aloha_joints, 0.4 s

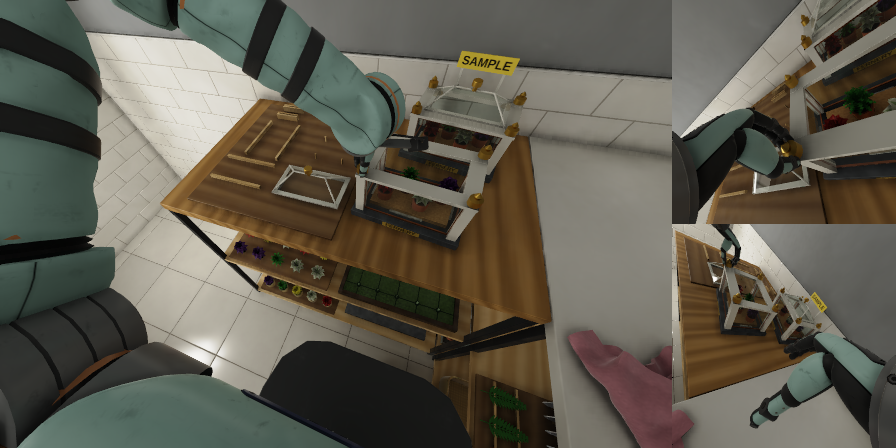R joints 23 84 13 105 137 -95 21, 445 -369 233, -8 17 -98, 81 58 3, 81, tips 13 -10 103, 18 89 104, 3 90 105. L joints 135 49 -121 117 97 -75 141, 508 119 152, 0 0 -100, -91 -41 0, 16, tips 12 -25 104, 20 -55 105, 6 -53 104. Torso joints 203. Base. Head 20 47. Camera 155 26 491, 50 24 -83, 34 -94 -6
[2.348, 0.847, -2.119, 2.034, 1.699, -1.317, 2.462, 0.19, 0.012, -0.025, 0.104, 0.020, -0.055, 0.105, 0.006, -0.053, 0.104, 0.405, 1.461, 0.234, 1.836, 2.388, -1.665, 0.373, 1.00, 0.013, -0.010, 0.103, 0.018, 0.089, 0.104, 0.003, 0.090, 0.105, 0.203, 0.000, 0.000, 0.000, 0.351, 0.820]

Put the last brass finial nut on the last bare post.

[2.338, 0.841, -2.121, 2.031, 1.693, -1.312, 2.465, 0.01, 0.015, -0.050, 0.095, 0.018, -0.042, 0.101, 0.005, -0.043, 0.099, 0.889, 1.193, -0.220, 1.700, 2.525, -1.818, 0.065, 1.00, 0.013, -0.010, 0.103, 0.018, 0.089, 0.104, 0.003, 0.090, 0.105, 0.205, 0.000, 0.000, 0.000, 0.348, 0.820]
